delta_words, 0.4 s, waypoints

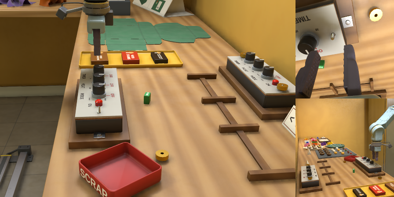R -128 277 927, 0 100 0, -11 0 99, 36. Camera 398, 1 42 91, 100 -3 0

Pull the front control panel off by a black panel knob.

R right 7 up 3 near 111 tipaway 0
